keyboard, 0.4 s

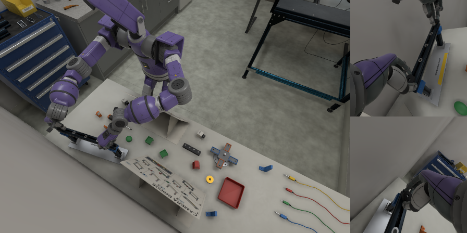R -629 855 446, 0 100 0, -94 0 34, 27, tips 14 26 124, 24 68 126, 7 67 126, -10 43 56. L -335 855 350, 0 100 0, 86 0 50, 25, tips 23 -27 124, 23 -69 125, 5 -66 125, -10 -43 56. Base. Camera 1063, 1 85 52, 100 -1 0

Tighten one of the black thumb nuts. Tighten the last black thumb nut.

R> z14 thumb 1 -6 0 index 0 6 0 middle 0 8 0 ring 0 -3 8 L> z15 thumb -5 9 0 index 0 -4 0 middle 1 -8 0 ring 0 2 7
